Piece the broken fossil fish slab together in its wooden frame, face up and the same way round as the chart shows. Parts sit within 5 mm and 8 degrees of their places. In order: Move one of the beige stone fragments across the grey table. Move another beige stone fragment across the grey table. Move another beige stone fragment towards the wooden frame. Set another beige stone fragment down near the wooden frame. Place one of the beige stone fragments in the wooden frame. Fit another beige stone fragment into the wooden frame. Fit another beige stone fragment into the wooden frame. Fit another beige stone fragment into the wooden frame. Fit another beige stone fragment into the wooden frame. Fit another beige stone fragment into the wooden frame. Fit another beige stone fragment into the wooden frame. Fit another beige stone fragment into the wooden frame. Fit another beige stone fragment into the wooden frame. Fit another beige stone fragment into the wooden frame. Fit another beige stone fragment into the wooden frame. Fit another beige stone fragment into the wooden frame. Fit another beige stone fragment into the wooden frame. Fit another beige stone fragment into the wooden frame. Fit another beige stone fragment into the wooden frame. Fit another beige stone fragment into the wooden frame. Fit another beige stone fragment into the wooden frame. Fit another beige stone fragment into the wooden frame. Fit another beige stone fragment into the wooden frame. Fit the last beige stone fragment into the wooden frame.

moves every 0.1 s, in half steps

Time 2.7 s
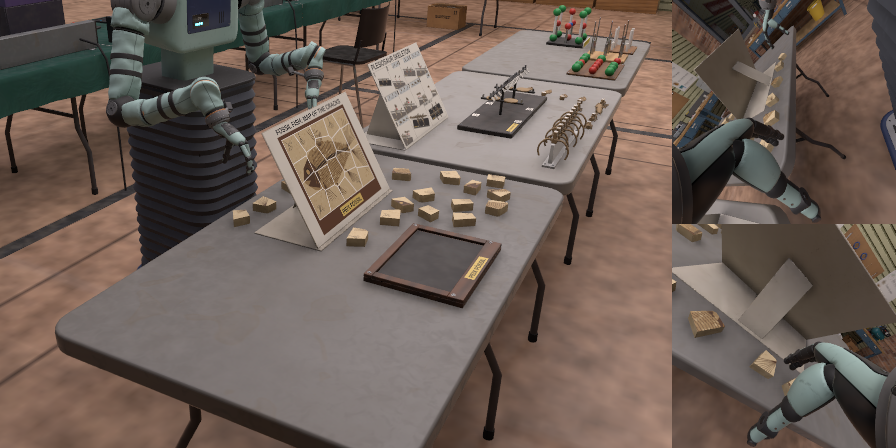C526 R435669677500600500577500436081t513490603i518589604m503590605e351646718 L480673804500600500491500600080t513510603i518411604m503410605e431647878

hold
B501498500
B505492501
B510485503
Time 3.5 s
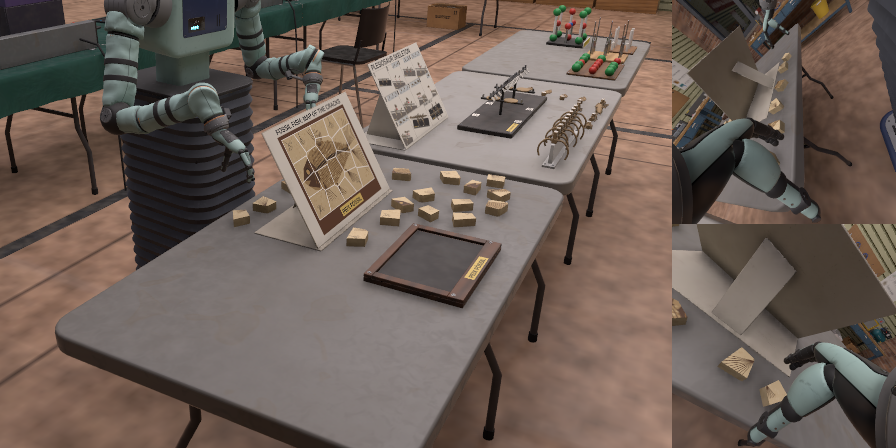C526 R437669659500600500578500438081t513490603i518589604m503590605e352646700 L479673787500600500489500599080t513510603i518411604m503410605e430647862

B531453509
B533449509
B535446510
B537444511
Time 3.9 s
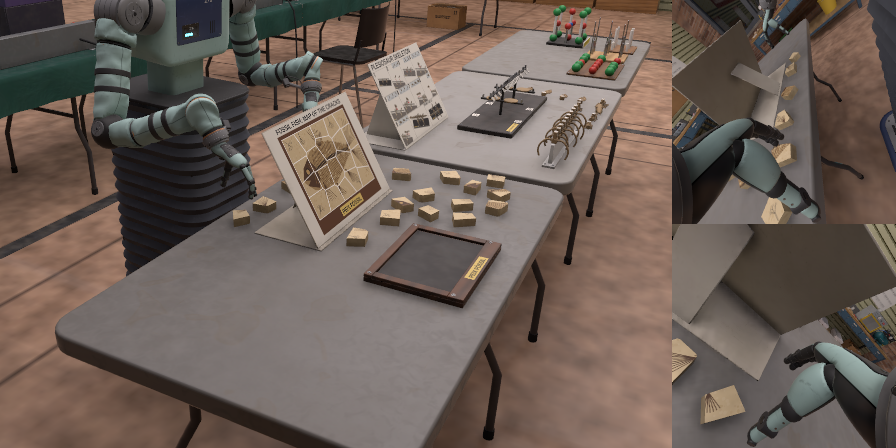C526 R441669633500600500580500440081t513490603i518589604m503590605e355646673 L479673762500600500486500599080t513510603i518411604m503410605e428647837

B537443511
B537443511
B537444510
B536446510
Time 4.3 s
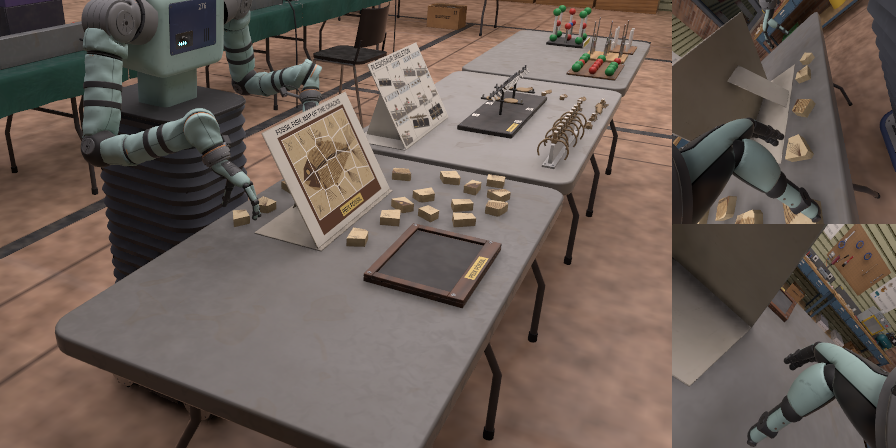C526 R446669605500600500582500443081t513490603i518589604m503590605e359646642 L480673735500600500482500598080t513510603i518411604m503410605e426647808

B533449510
B530453509
R497494505 B528458508
B524465507
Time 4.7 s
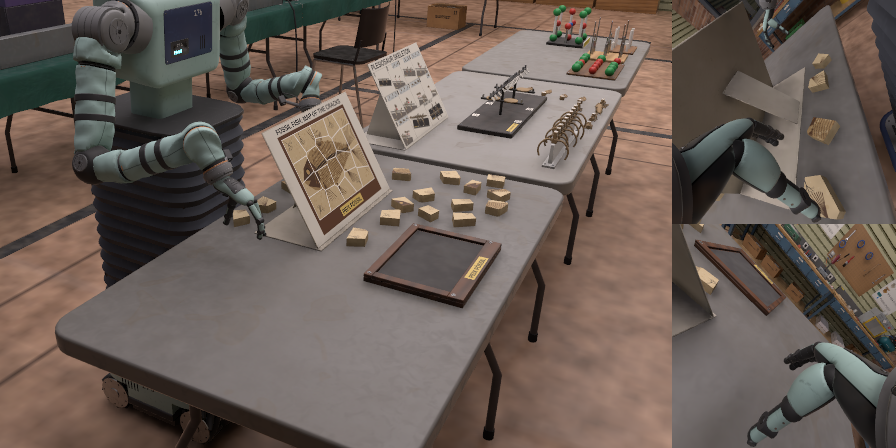C526 R451669582500600500584500445081t513490603i518589604m503590605e362646616 L481673713500600500480500598080t513510603i518411604m503410605e425647785

B519471506
B514477504
B510484503
B505492501
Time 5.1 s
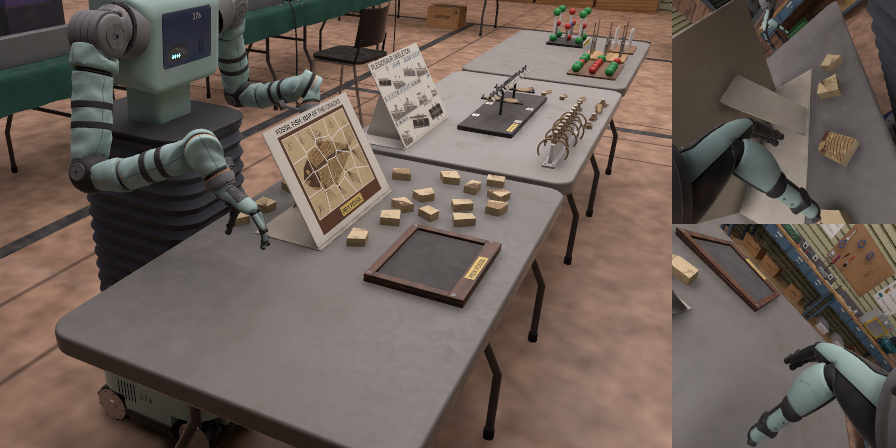C526 R453669573500600500584500446081t513490603i518589604m503590605e365646603 L482673705500600500479500598080t513510603i518411604m503410605e425646773

hold
hold
hold
hold
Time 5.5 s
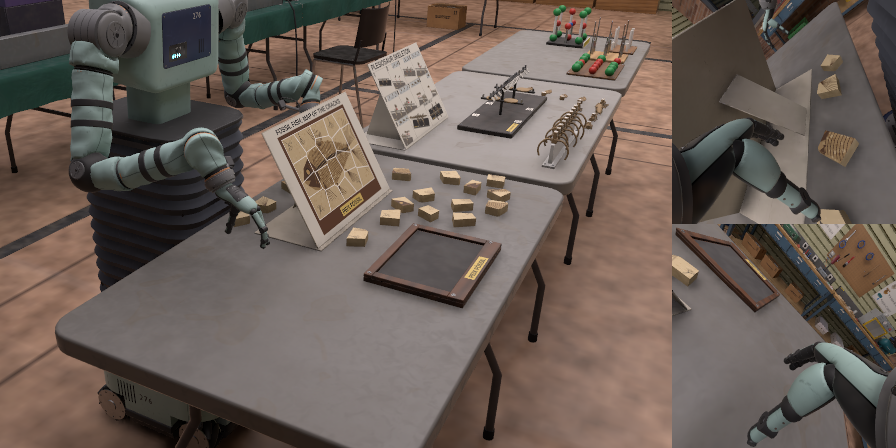C526 R453669573500600500584500446081t513490603i518589604m503590605e365646603 L482673705500600500479500598080t513510603i518411604m503410605e425646772

hold
hold
hold
hold
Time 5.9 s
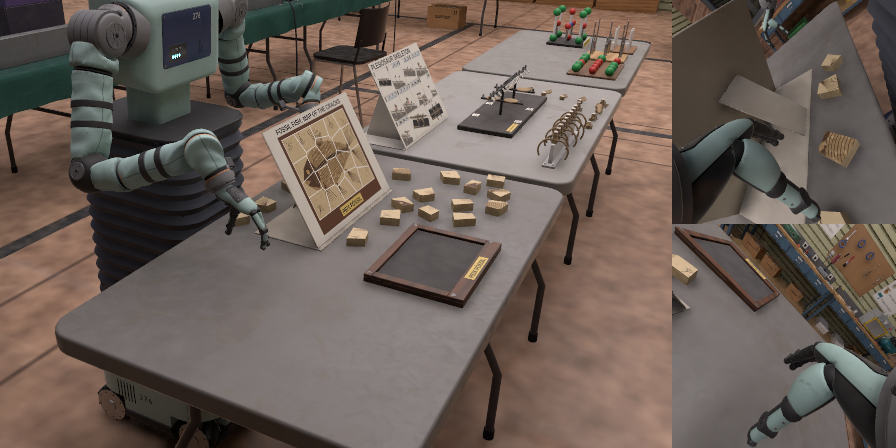C526 R453669573500600500584500446081t513490603i518589604m503590605e365646603 L482673704500600500479500598080t513510603i518411604m503410605e425647772

L499500506500490500500t500497501i500503501m500503500
L501506512500478500500t500492501i500509501m500509500
L499508520500462500500t500488501i500511501m500512500
L501510528500450500500t500489500i500511500m500511500e430506475
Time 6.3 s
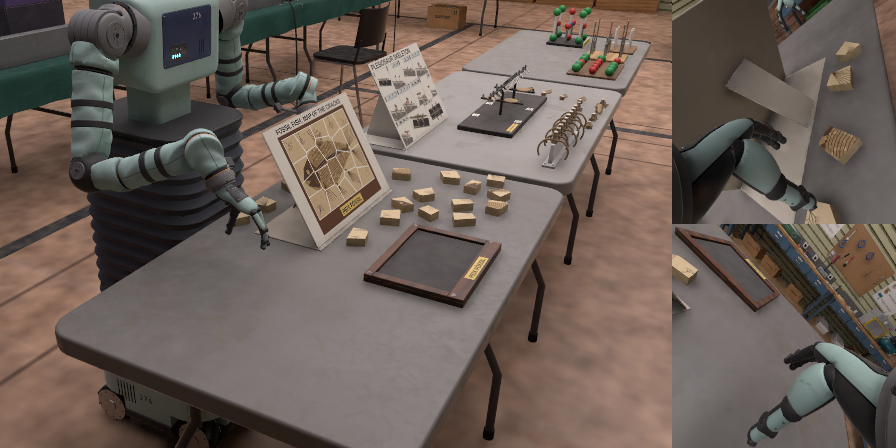C526 R453669573500600500584500446081t513490603i518589604m503590605e365646603 L482675708499600500458500591068t513501605i518421606m503420605e419647771

L501512532501446498500t500491501i500504501m500502500e427504471
L501512537501444498500t499500500i500501500m500501500e442494495
L501512537501442498500t500495500i500503500m500502500e456488511
L502514535500442500500t501483499i500511500m500507500e461488507
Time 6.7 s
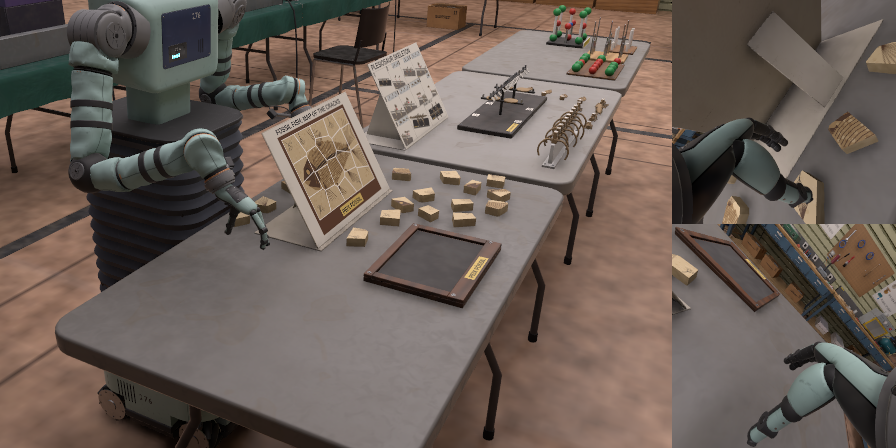C526 R453669573500600500584500446081t513490603i518589604m503590605e365646603 L483678715499600500424500565058t513495605i518426606m503423605e406646768

L503516533500444500500t500500499i500500499m500503500e468490506
L502514530501446498500e477492506
L501512521501458498500e484494505
L501508512501472498500t500504500i500498500m500499500e492496503
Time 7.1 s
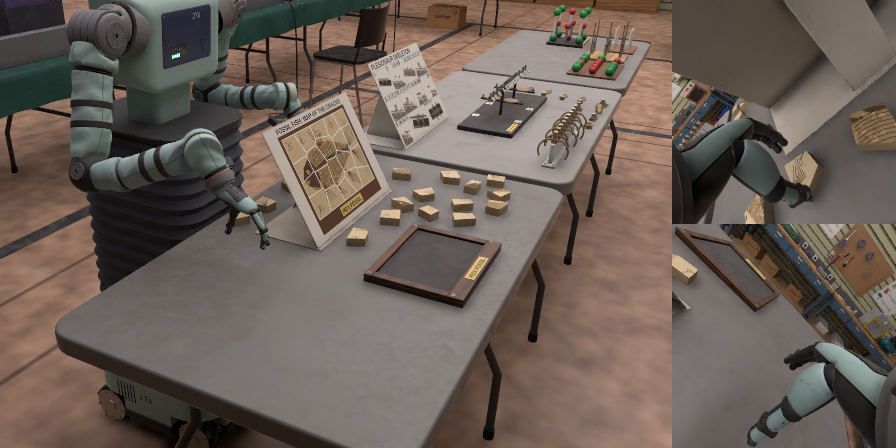C526 R453669573500600500584500446081t513490603i518589604m503590605e365646603 L484682720500600500406500534057t512495604i518425605m503426605e401644769

L499504506500486500500e497498501
hold
hold
hold
L502512501
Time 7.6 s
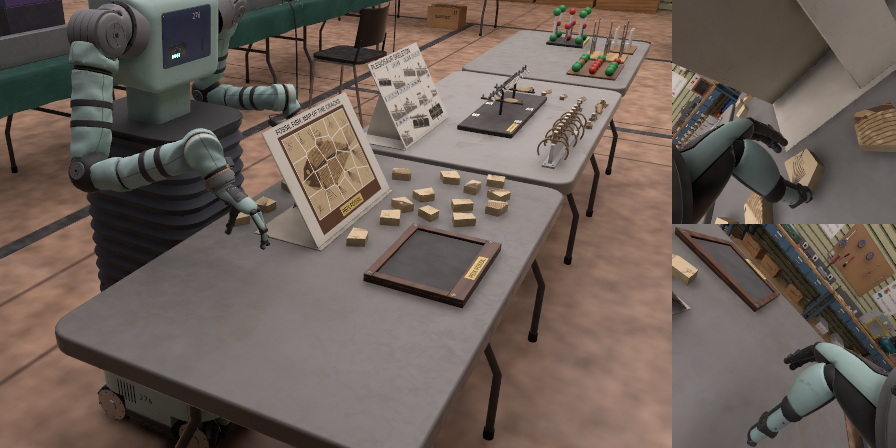C526 R453669573500600500584500446081t513490603i518589604m503590605e365646603 L483682721500600500405500530058t513496604i518425605m503425605e401644770

L503526499501500498500
L501528498
L500524500t500497500i500503500m500503500
L500514500t500491500i500509500m500508500
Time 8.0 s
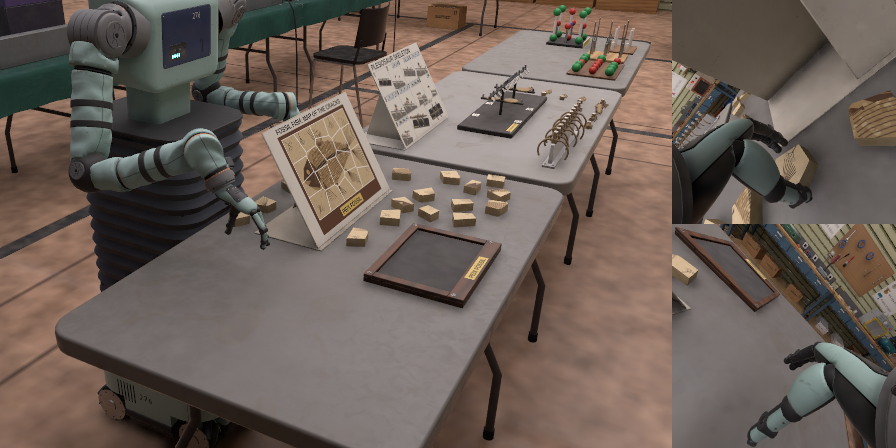C526 R453669573500600500584500446081t513490603i518589604m503590605e365646603 L484689721500600500405500530057t513496604i518425605m503426605e401644769

L500504500t500487500i500512500m500512500
Lt500493500i500508500m500508500
L497500501i500501500m500500499
Lt501491499i500502500m500501499
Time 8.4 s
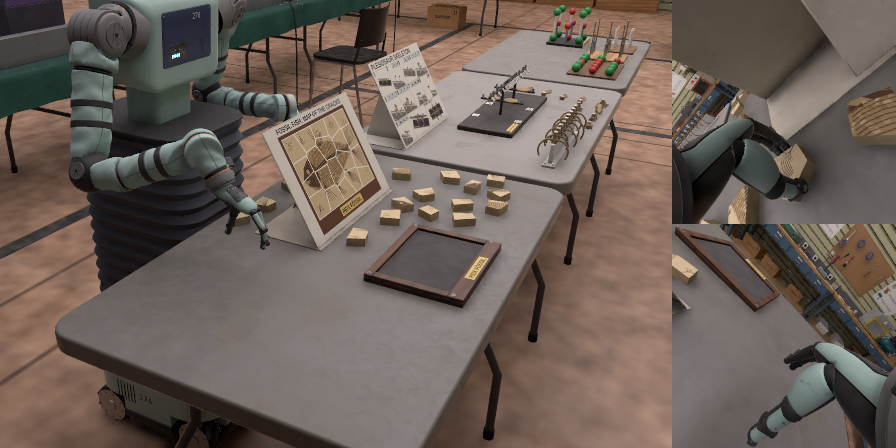C526 R453669573500600500584500446081t513490603i518589604m503590605e365646603 L484690721500600500405500530041t513488605i518435605m503433606e401644769

L499498502t501485498i500507499m500504499
Lm500505499
Lt500483497i500511498m500510499
L500496500i499511498
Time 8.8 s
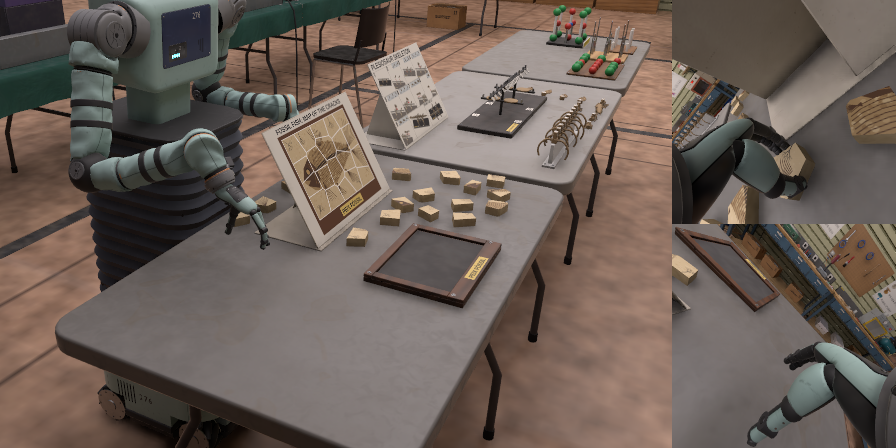C526 R453669573500600500584500446081t513490603i518589604m503590605e365646603 L484690721500600500405500530038t513485605i518436605m503433605e401644769

L500488500i499511498m500510499
L496478503t501483496
L489468512500504500500
L486460527500506500500
